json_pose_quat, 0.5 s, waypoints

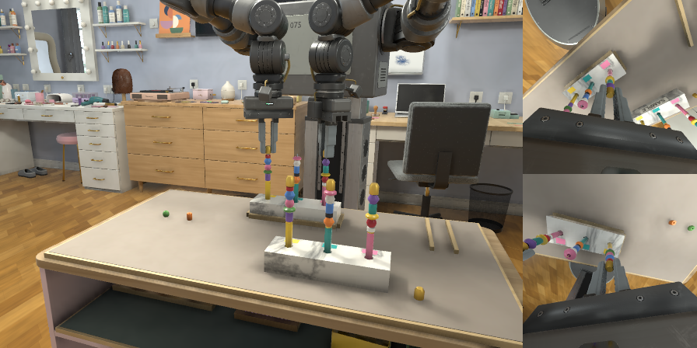R 429 1 181, -2 0 -100, 59 -81 -1, 14. L 407 139 182, 0 0 -100, 65 76 0, 14. Base. Camera 1245 423 355, -85 -46 -25, -48 88 0
{"right": {"position": [0.429, 0.001, 0.181], "rotation": [0.000, -0.951, -0.311, 0.008], "gripper": 0.014}, "left": {"position": [0.407, 0.139, 0.182], "rotation": [0.001, 0.344, 0.939, -0.001], "gripper": 0.014}, "base": [0.000, 0.000, 0.000]}

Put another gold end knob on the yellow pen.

{"right": {"position": [0.429, 0.001, 0.179], "rotation": [-0.005, -0.985, 0.172, 0.005], "gripper": 0.012}, "left": {"position": [0.407, 0.140, 0.180], "rotation": [0.002, 0.743, 0.670, 0.000], "gripper": 0.012}, "base": [0.000, 0.000, 0.001]}
